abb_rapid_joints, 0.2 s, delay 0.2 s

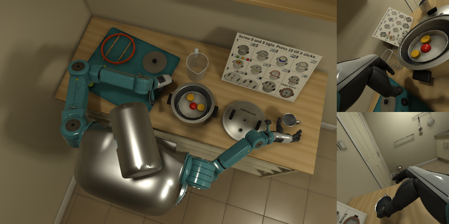R joints 4 4 37 105 -27 -45 104, 422 -603 156, 84 -29 -45, -33 -94 0, 92, tips 15 -7 124, 21 101 125, 4 100 125. L joints 75 32 -89 121 35 -72 54, 428 37 187, 13 8 -99, -79 61 -5, 26, tips 15 -18 125, 15 -75 126, 7 -44 74. Torso joints 418. Base. Camera -42 -202 1395, 27 14 -95, 32 -95 -5
T_ROB_R: MoveAbsJ [4.1,4.4,37.5,105.1,-27.3,-45.3,104.1], vmax, fine, tool0;
T_ROB_R: g_MoveTo 92.3;
T_ROB_R: Set_thumb [15.1,-6.9,124.2];
T_ROB_R: Set_index [20.6,100.6,125.3];
T_ROB_R: Set_middle [4.2,100.2,125.2];
T_ROB_L: MoveAbsJ [74.6,31.9,-89.0,121.1,35.0,-72.0,54.4], vmax, fine, tool0;
T_ROB_L: g_MoveTo 26.2;
T_ROB_L: Set_thumb [15.3,-18.3,124.5];
T_ROB_L: Set_index [14.8,-75.2,125.8];
T_ROB_L: Set_middle [6.6,-43.7,74.0];
Set_torso [417.8];
Set_base [0.0,0.0,0.0];

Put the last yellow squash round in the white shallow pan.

T_ROB_R: MoveAbsJ [4.1,4.4,37.4,105.2,-27.4,-45.4,104.1], vmax, fine, tool0;
T_ROB_R: g_MoveTo 92.9;
T_ROB_R: Set_thumb [15.1,-7.7,124.3];
T_ROB_R: Set_index [20.6,100.5,125.3];
T_ROB_R: Set_middle [4.3,100.1,125.1];
T_ROB_L: MoveAbsJ [71.4,49.9,-87.0,130.2,32.5,-71.4,62.1], vmax, fine, tool0;
T_ROB_L: g_MoveTo 25.7;
T_ROB_L: Set_thumb [15.2,-18.4,124.5];
T_ROB_L: Set_index [14.7,-75.8,125.8];
T_ROB_L: Set_middle [6.6,-43.8,74.1];
Set_base [0.1,0.0,0.0];
